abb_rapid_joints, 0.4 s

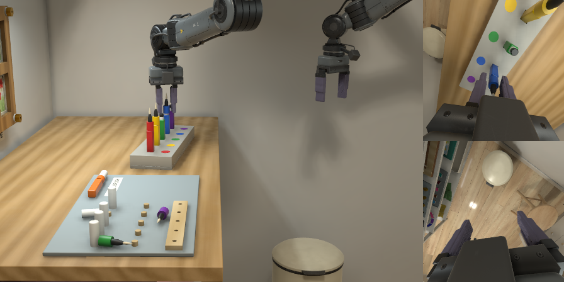R joints -58 12 -4 122 -8 -63 29, 80 -250 139, 0 0 -100, -17 -99 0, 94. L joints 1 -2 -18 80 6 -82 154, 415 125 112, 0 0 -100, 62 79 0, 30. Torso joints 697. Base. Camera -761 1309 437, 63 -74 -25, -76 -65 0
T_ROB_R: MoveAbsJ [-57.5,12.1,-3.6,122.1,-8.0,-63.4,29.2], vmax, fine, tool0;
T_ROB_R: g_MoveTo 94.0;
T_ROB_L: MoveAbsJ [1.4,-1.6,-17.8,80.1,6.4,-82.0,153.5], vmax, fine, tool0;
T_ROB_L: g_MoveTo 29.6;
Set_torso [697.2];
Set_base [0.0,0.0,0.0];

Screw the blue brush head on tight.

T_ROB_L: MoveAbsJ [1.4,-1.6,-17.9,80.1,6.4,-82.0,153.4], vmax, fine, tool0;
T_ROB_L: g_MoveTo 12.6;
Set_base [0.0,-0.1,0.0];
